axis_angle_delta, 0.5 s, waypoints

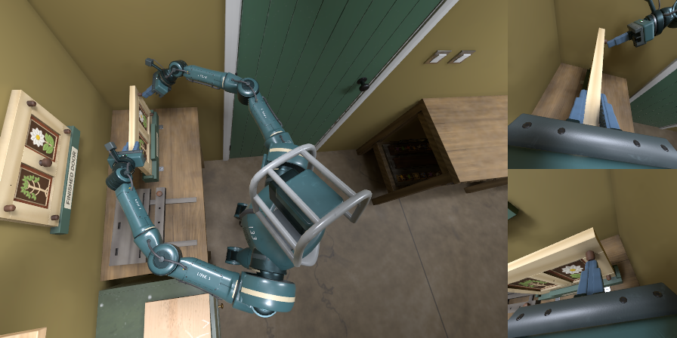R 684 -443 238, 70 36 -61, 32 -93 -19, 0. L 637 -188 259, 29 -80 -52, -94 -34 1, 22. Base. Camera 200 132 1132, -6 -36 -93, -97 -19 13

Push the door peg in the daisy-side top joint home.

right position: 1.5 1.2 0.1; rotation: 0.38 -0.92 0.07 0.7
left position: -0.3 -0.2 -0.1; rotation: 0.20 -0.63 -0.75 1.2; gripper: 1.0
base: 0.0 0.0 0.0
